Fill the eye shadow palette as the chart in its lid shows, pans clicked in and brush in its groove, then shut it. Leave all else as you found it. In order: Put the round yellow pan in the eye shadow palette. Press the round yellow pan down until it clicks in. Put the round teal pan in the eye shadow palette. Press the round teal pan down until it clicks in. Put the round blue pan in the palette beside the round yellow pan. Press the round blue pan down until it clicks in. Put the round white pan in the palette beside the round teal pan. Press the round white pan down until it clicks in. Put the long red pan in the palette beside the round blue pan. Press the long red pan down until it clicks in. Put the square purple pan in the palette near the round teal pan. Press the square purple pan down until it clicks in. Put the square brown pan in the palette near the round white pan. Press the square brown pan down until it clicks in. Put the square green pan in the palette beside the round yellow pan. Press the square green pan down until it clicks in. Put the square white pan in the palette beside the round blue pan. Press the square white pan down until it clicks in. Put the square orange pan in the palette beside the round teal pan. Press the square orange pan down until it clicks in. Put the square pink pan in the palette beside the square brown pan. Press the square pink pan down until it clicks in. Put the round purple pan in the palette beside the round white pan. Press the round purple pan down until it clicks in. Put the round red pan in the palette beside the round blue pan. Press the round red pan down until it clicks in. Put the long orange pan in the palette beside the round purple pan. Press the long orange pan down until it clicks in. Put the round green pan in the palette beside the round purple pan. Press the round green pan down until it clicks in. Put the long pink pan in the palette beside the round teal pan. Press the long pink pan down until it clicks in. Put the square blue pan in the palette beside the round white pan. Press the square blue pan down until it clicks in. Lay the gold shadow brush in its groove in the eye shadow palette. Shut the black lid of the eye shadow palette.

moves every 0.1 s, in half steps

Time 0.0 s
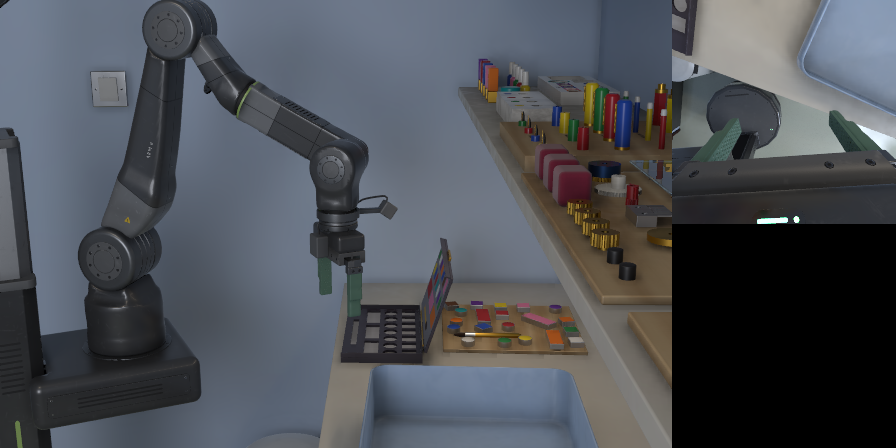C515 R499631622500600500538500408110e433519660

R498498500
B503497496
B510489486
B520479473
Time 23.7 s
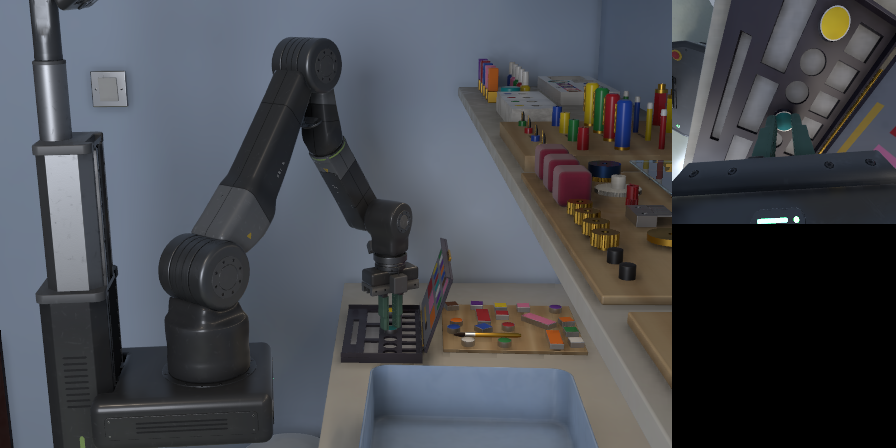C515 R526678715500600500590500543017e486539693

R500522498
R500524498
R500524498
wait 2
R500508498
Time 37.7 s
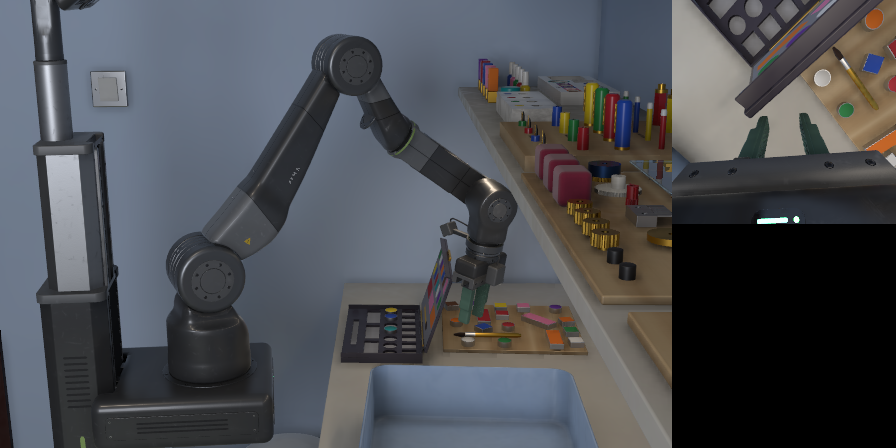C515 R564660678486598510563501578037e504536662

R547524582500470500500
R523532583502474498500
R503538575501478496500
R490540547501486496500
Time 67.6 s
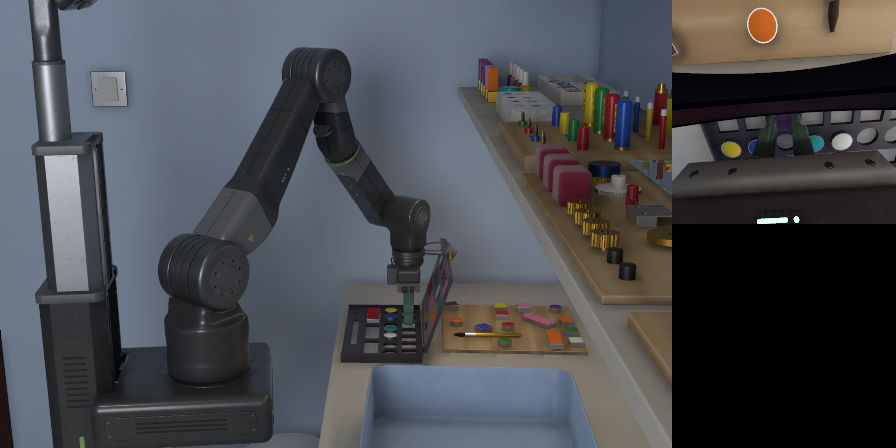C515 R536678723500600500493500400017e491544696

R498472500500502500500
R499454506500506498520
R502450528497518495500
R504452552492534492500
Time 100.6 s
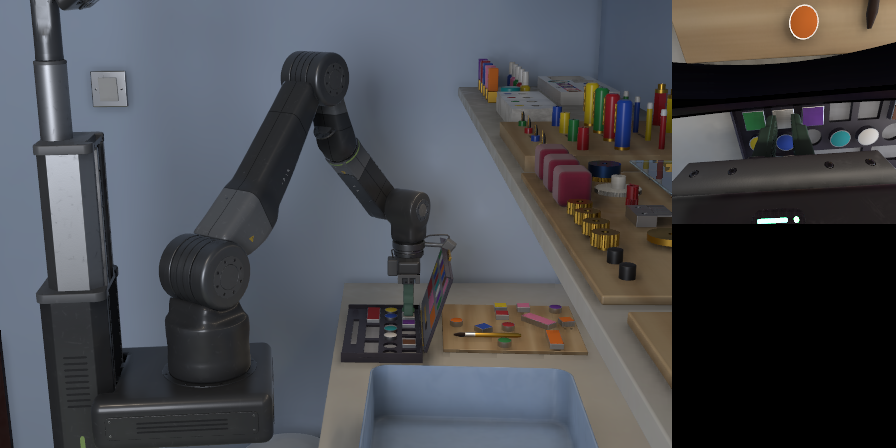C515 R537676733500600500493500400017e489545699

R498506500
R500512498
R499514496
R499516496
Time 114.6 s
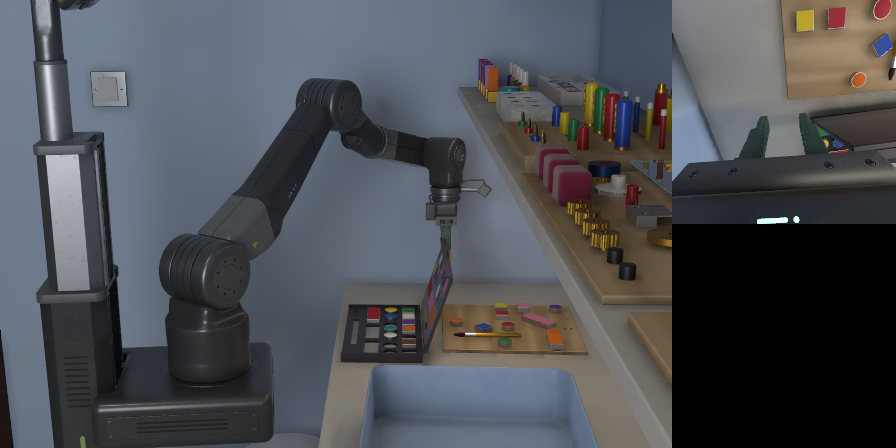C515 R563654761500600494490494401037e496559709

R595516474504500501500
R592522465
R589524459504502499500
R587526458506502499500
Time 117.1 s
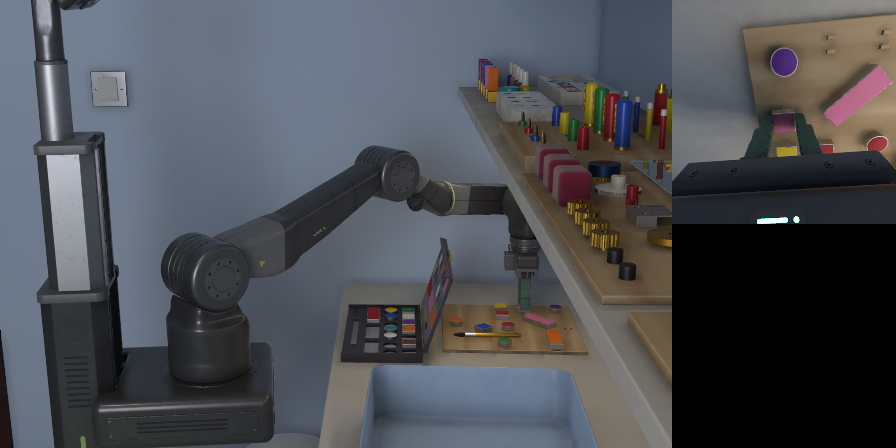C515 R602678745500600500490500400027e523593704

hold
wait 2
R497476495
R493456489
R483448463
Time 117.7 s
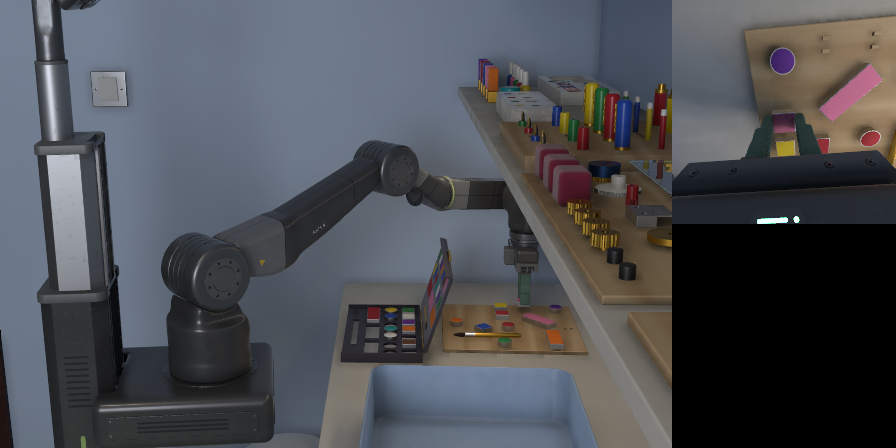C515 R602674744501600500490500400027e522588703

R471456437502500502500
R461462419
R455470410502500502500
R454476408502500502500
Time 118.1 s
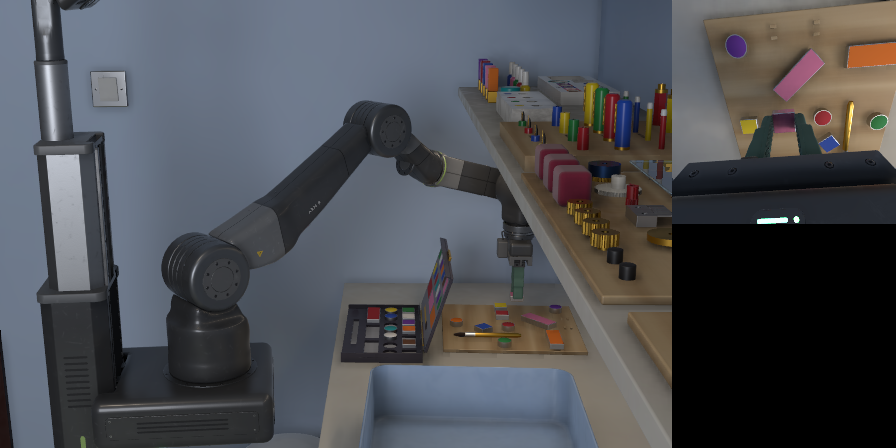C515 R594666728500600502490502400027e517566693

R454480408502500502500
R454482408502500502500
R454480406502500502500
R454480408504500499500
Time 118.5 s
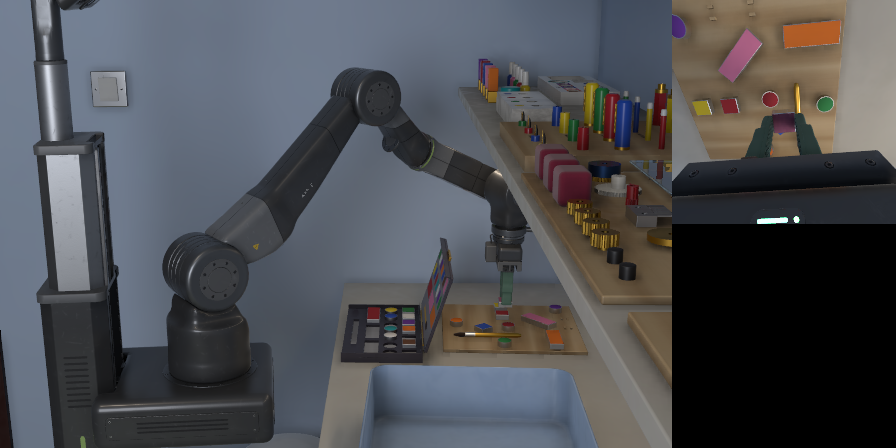C515 R584662708499600505490505401027e512551681

R452482408
R452482408502500502500
R450482409502500502500
R449484409502500500500
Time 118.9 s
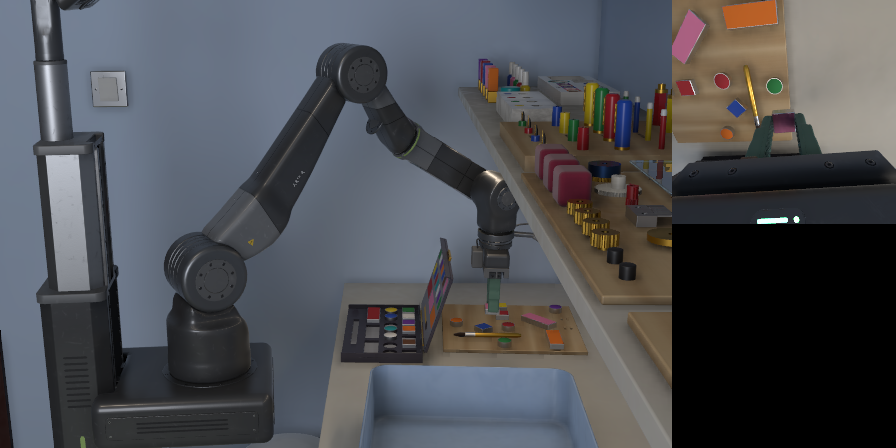C515 R574658688500600507490507401027e505539669

R447484412502500500500
R442482417502500500500
R435484422502500500500
R424486444500500498500
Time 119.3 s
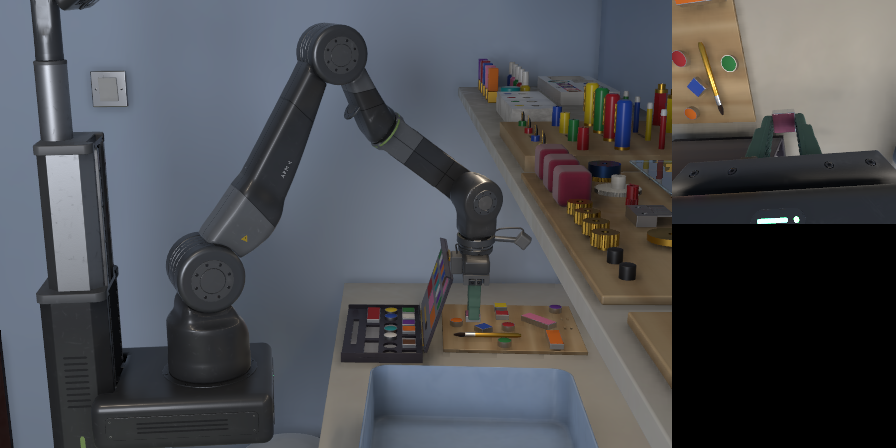C515 R561655669501600510491510401027e496530658

R413488469
R408500501496498499500
R412516528494498499500
R428534553492498500500
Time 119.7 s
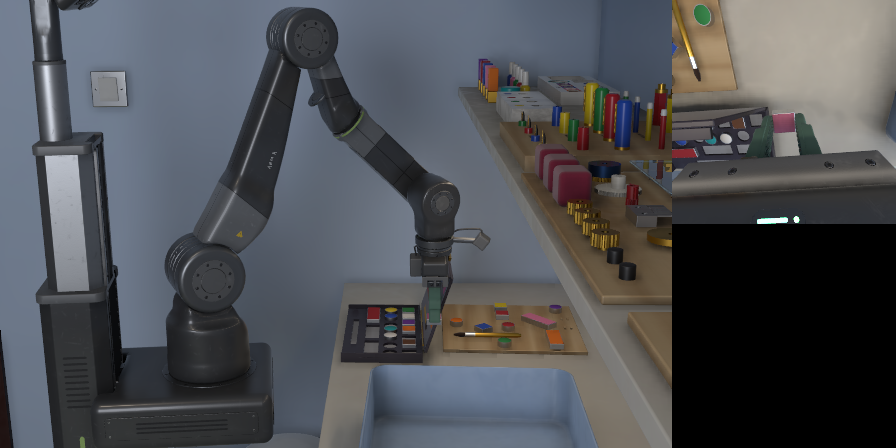C515 R542656668502600507491507401027e484524658

R448546567492498500500
R469556571494498501500
R484562565495500503500
R493558543
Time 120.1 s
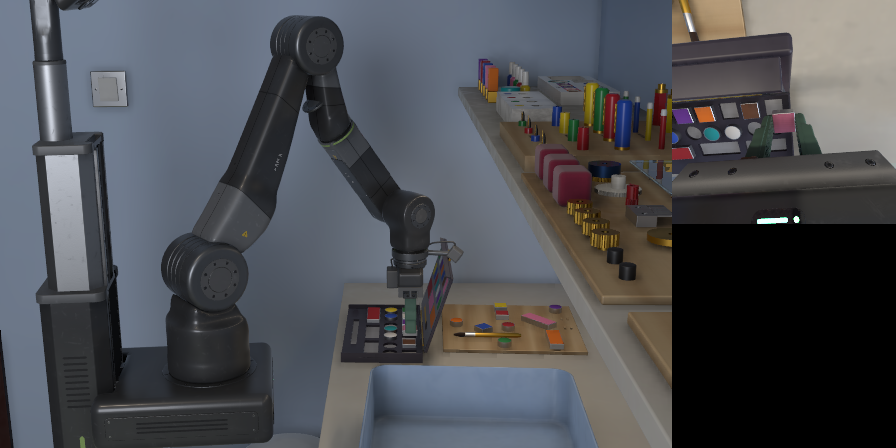C515 R534668683501600500492500400027e488529671

R498544519500500502500
R499522504
R498506500500500500500
hold
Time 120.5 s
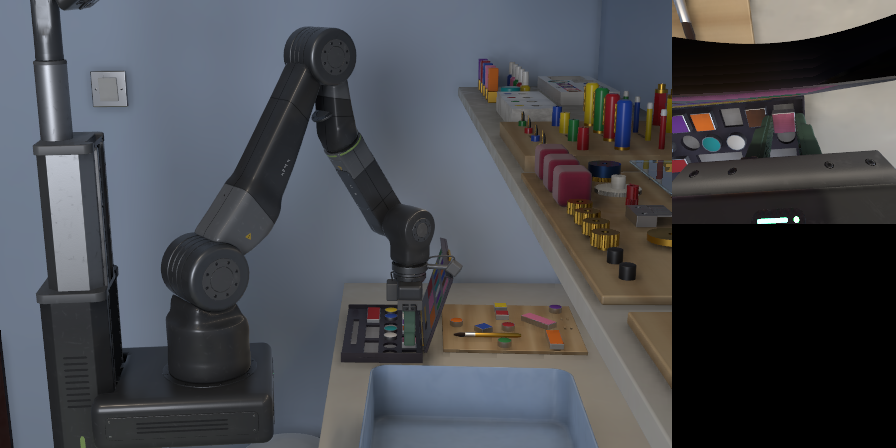C515 R534674686500600500492500400027e492533676

hold
R500506498
R500514498
R500514498
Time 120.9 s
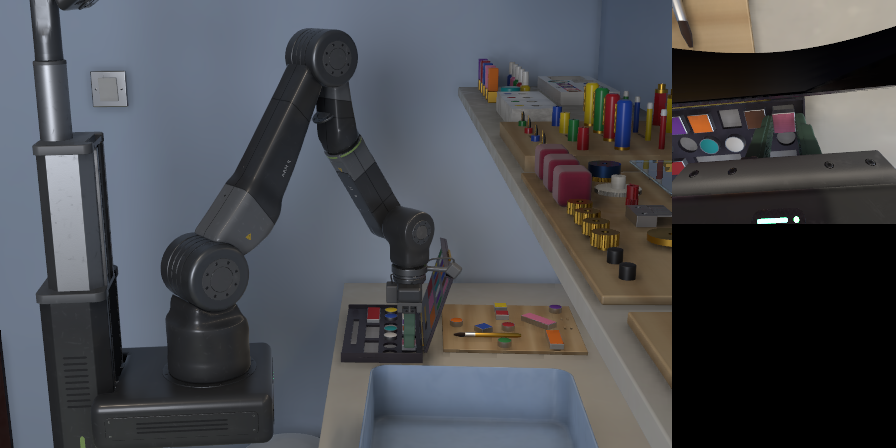C515 R534676686500600500492500400027e493534677

R500510498
R498506498
R498504498
hold
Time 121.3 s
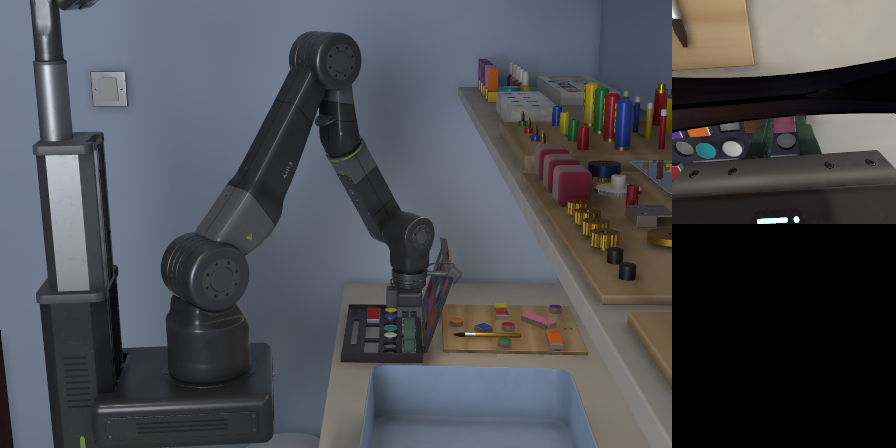C515 R534678686500600500492500400027e495535678

hold
hold
R500498498500498500510
R500498500500498500504
hold
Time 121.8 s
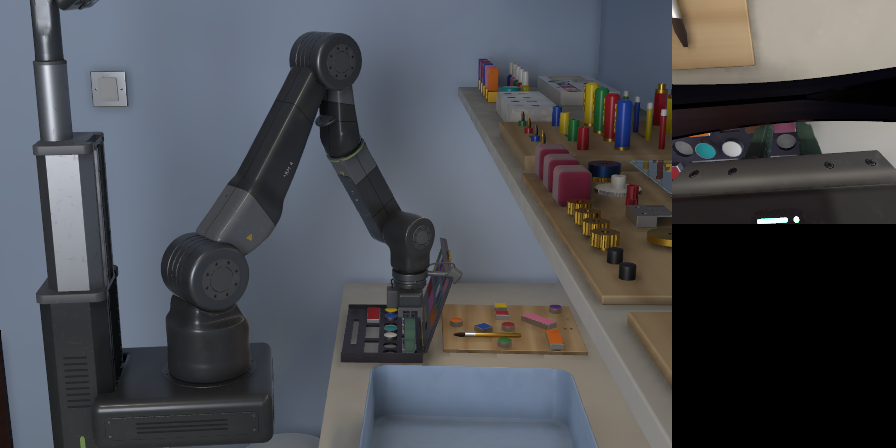C515 R534678686500600500493500400027e495535678

R498500498
hold
hold
R497496497
R497490495
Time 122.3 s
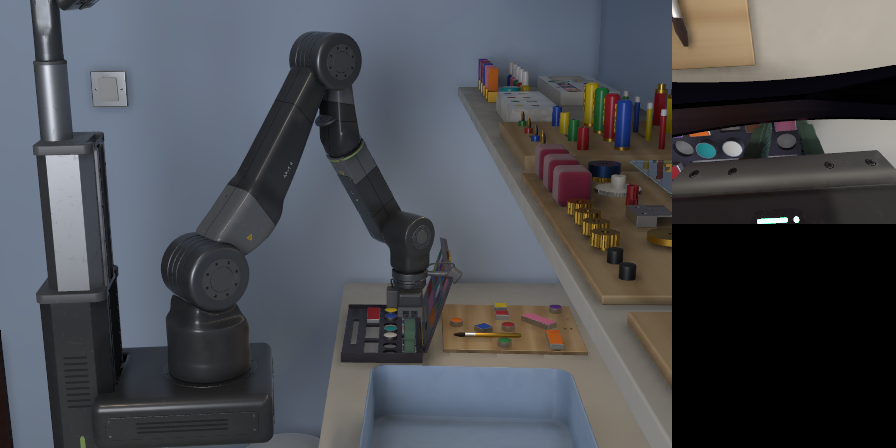C515 R534677686500600500493500400031e494535678

R496488493500502500487
hold
hold
hold
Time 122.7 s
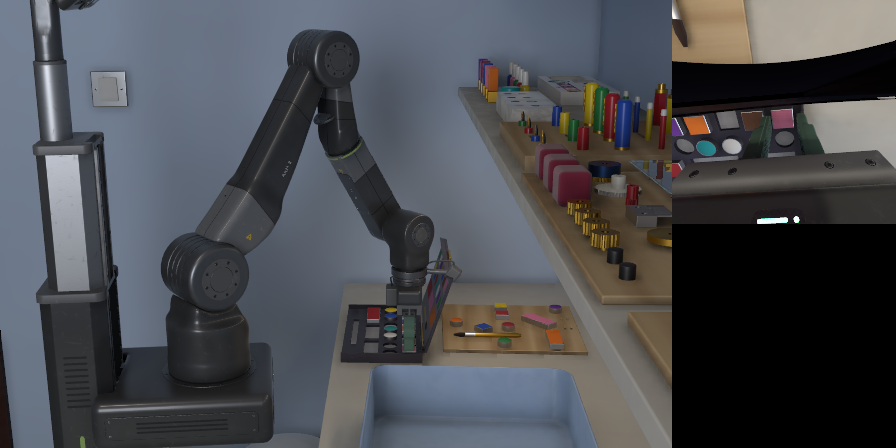C515 R533676685500600500492500400028e494534677

hold
hold
R500502498
R500506498
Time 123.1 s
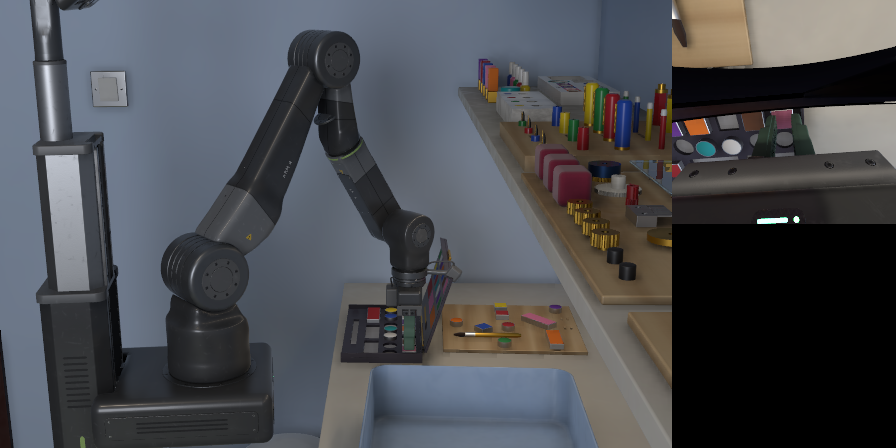C515 R533677685500600500492500400018e494535677

R498512498
R498514500
R498514500
R500520500
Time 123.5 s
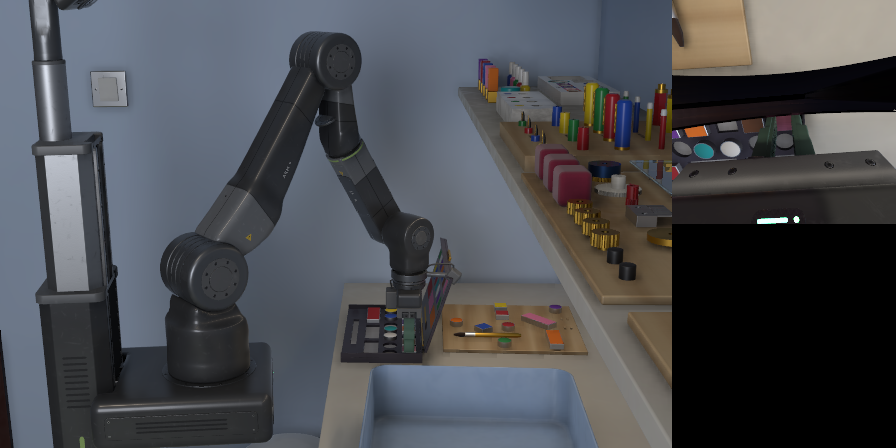C515 R533678685500600500492500400018e495535678

R500522498
hold
hold
R498508498
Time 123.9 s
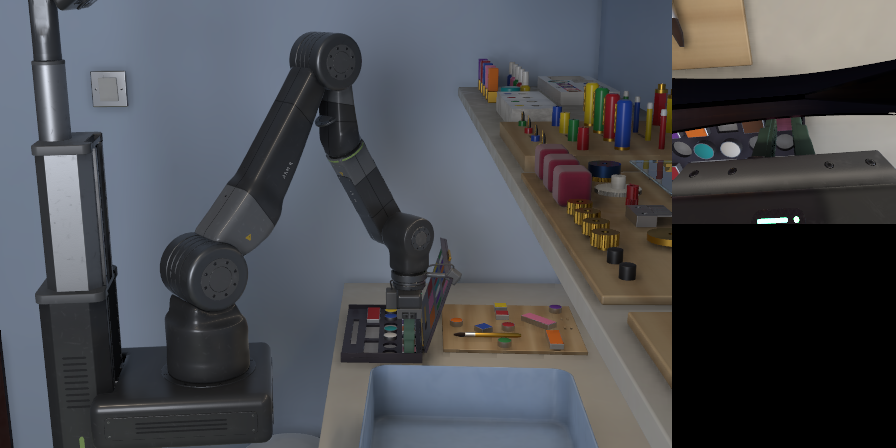C515 R533678685500600501492501400018e495536678

R500494498
R500472498
R501448504500498498520
R506428517501496494500
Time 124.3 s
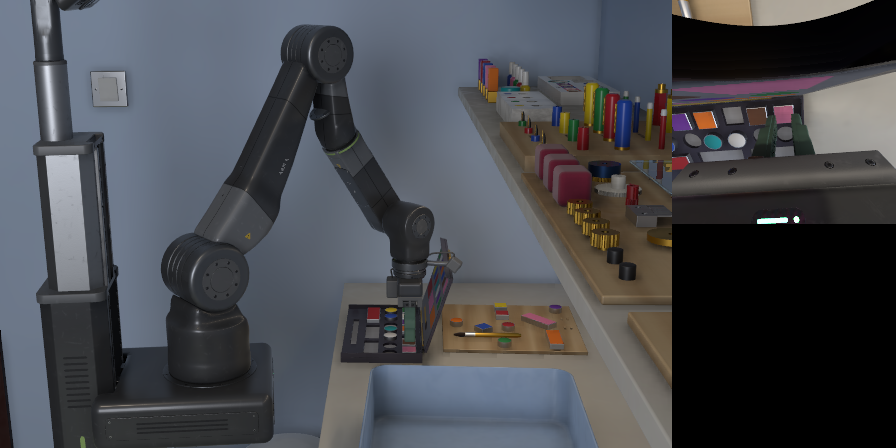C515 R534670686501600500493500400018e491532675

R511416532500494490500
R518410541499492488500
R521410547499492488500
R524414550499492486500
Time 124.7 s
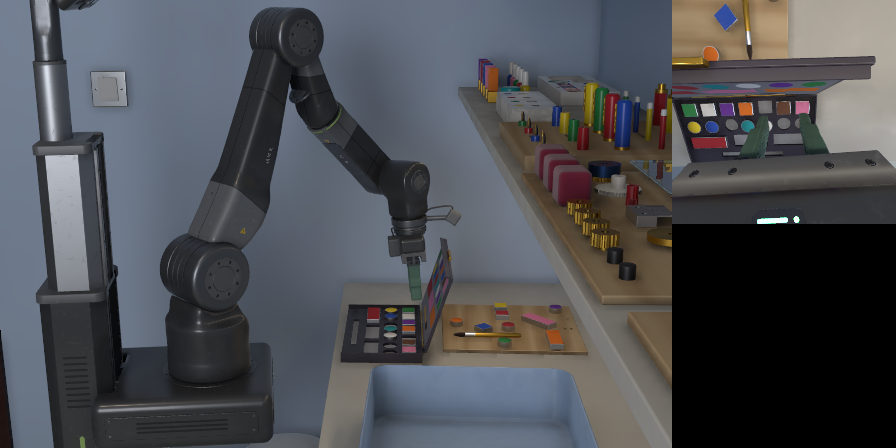C515 R538651696510599500499500400038e478524670

R528416553499490486500
R537420553499490486500
R545426555500490484500
R558444557500490484500
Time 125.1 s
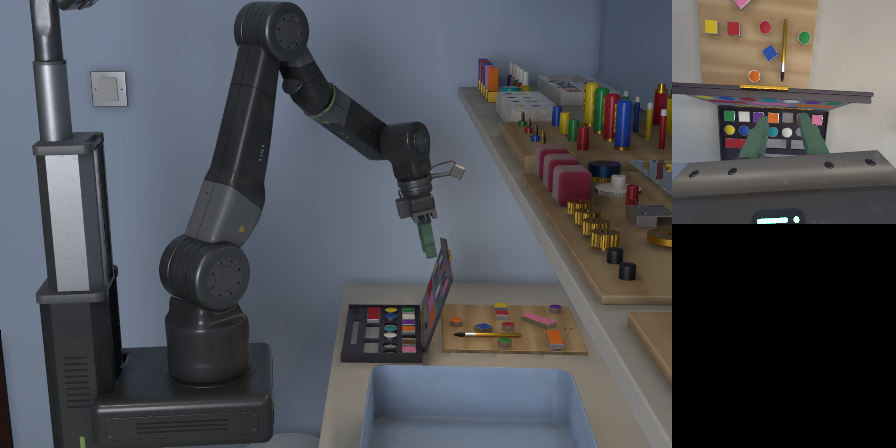C515 R547634708522598500507499400038e472522669

R573464557500488484500
R582494555501488485500
R582520553501488485500
R576544546502488489500
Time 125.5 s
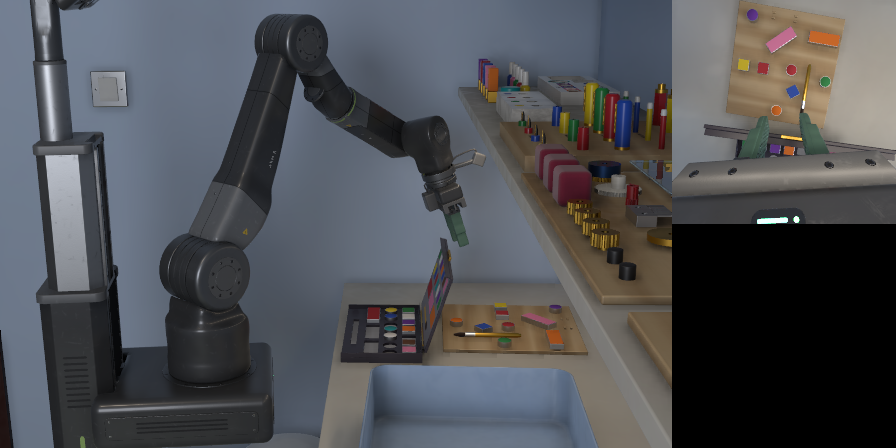C515 R565634721532595503516497401038e480527676

R571558541500488492500
R572560537501488496500
R575554534500490500500
R581548531501490504500
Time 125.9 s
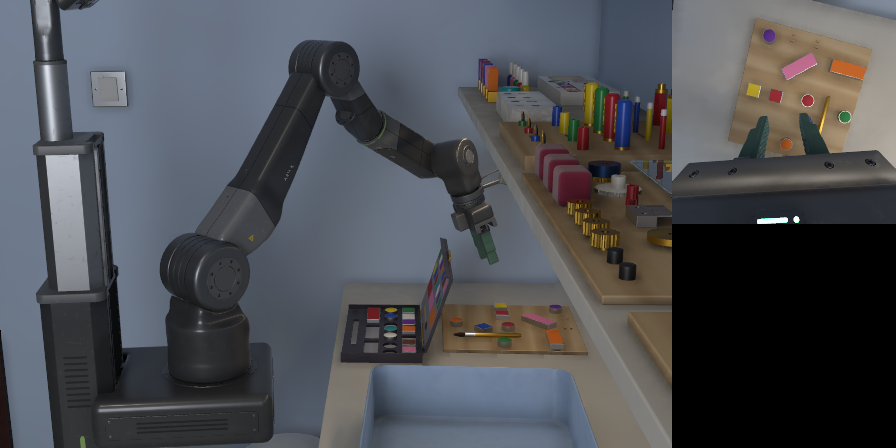C515 R582647729532594505524497403038e494540687

R582544528501490506500
R584540528499490506500
R584538528499490506500
R584540528499490506500
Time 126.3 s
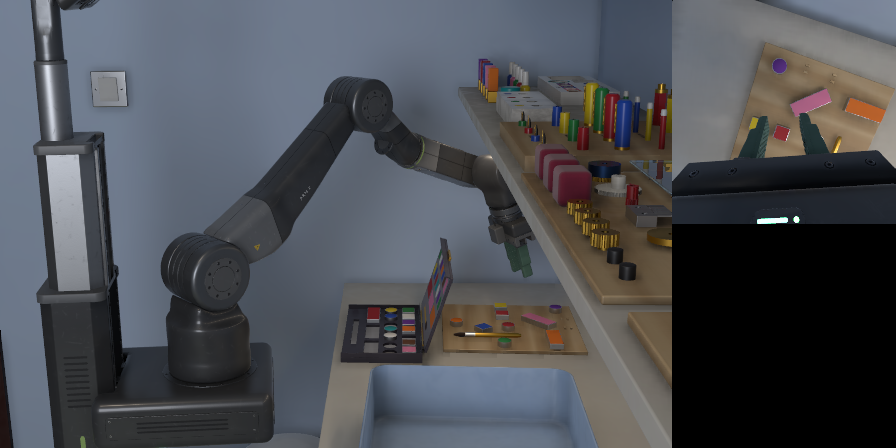C515 R601657736526596507531498405038e509557693

R584542528501490506500
R580544525501490506500
R568546521501492506500
R544544513
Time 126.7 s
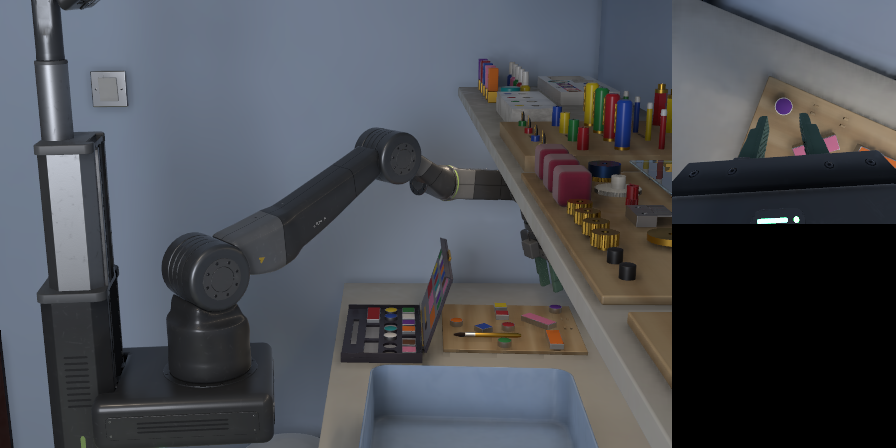C515 R617668741520598508538500407038e523583698

R518538506502498500500
R502518502
R500504498
hold
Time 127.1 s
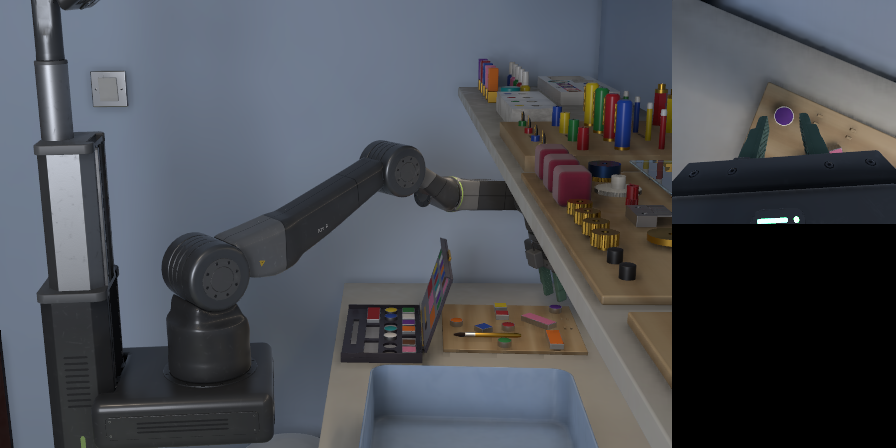C515 R619672742521597509538500408038e525589699

R500498498500500500500
hold
hold
R498510500
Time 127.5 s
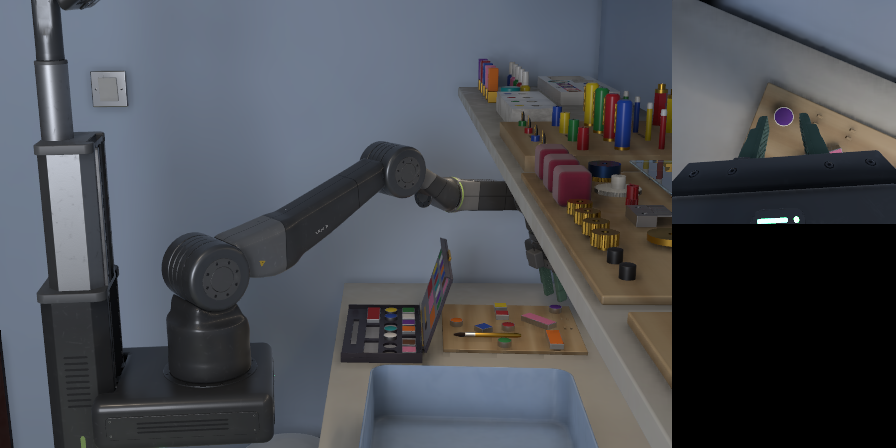C515 R619672742521597509538500408038e525590699

R500522500
R500526500
R500520498
R498512498
